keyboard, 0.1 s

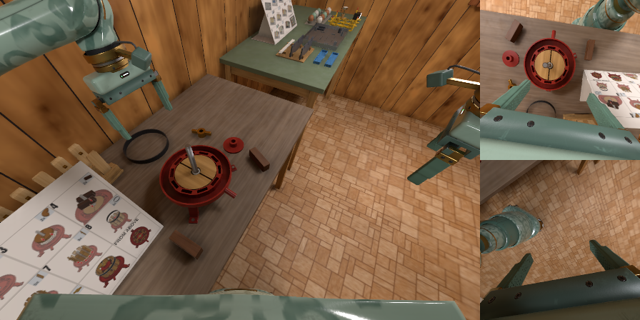R 376 308 234, -1 100 1, 72 0 69, 110. L -216 300 349, 17 98 -9, -59 3 -81, 110. Base. Camera 631, 0 80 61, 100 0 0

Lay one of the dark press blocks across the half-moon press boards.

L> d4 r1 s1 e1
